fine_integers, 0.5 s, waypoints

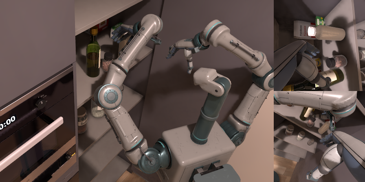R 299 0 200, 0 0 -100, 94 33 0, 93, tips 15 -10 122, 21 103 119, 4 105 123, -13 105 119, -28 101 98. L 540 163 147, 9 59 -80, -98 20 4, 83, tips 15 2 122, 21 -96 121, 4 -97 123, -13 -97 120, -28 -97 101. Camera -465 602 885, 64 -36 -67, -39 -91 12
29883,38,19960,18140,25633,-10,9310,1482,-971,12204,2128,10338,11906,394,10506,12291,-1256,10535,11947,-2838,10149,9843,53988,16310,14689,-16366,20384,5861,8336,1515,153,12193,2092,-9635,12122,416,-9731,12307,-1282,-9749,11962,-2836,-9650,10117

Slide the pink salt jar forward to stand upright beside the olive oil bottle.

29936,-60,19958,18139,25633,-14,9310,1482,-970,12205,2128,10337,11907,393,10506,12291,-1256,10535,11947,-2838,10148,9843,52581,12996,15289,-16692,20863,5743,8386,1542,149,12189,2083,-9646,12181,462,-9798,12287,-1278,-9770,11958,-2848,-9646,10073
